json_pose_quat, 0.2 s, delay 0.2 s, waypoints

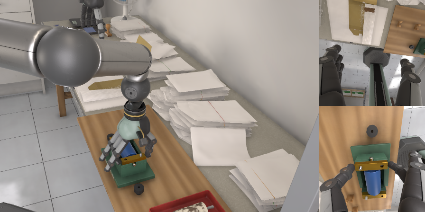R 487 -347 92, -1 0 -100, -100 7 1, 74, tips 0 -48 145, 23 85 143, 0 44 147, -23 87 141. L 544 133 320, 0 0 -100, 0 -100 0, 126, tips 0 76 145, 23 -74 147, 0 -74 147, -23 -74 147. Base. Camera 174 -1005 726, 43 73 -53, 88 -48 6
{"right": {"position": [0.487, -0.347, 0.092], "rotation": [0.007, 0.682, -0.731, -0.003], "gripper": 0.074, "thumb": [0.000, -0.048, 0.145], "index": [0.023, 0.085, 0.143], "middle": [0.000, 0.044, 0.147], "ring": [-0.023, 0.087, 0.141]}, "left": {"position": [0.544, 0.133, 0.320], "rotation": [0.001, -1.000, 0.000, 0.001], "gripper": 0.126, "thumb": [0.000, 0.076, 0.145], "index": [0.023, -0.074, 0.147], "middle": [0.000, -0.074, 0.147], "ring": [-0.023, -0.074, 0.147]}, "base": [0.000, 0.000, 0.000]}

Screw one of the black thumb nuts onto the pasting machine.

{"right": {"position": [0.487, -0.350, 0.117], "rotation": [0.007, 0.685, -0.728, 0.001], "gripper": 0.078, "thumb": [0.000, -0.047, 0.145], "index": [0.023, 0.102, 0.129], "middle": [0.000, 0.047, 0.147], "ring": [-0.023, 0.100, 0.131]}, "left": {"position": [0.543, 0.133, 0.321], "rotation": [0.000, -1.000, 0.000, 0.000]}}
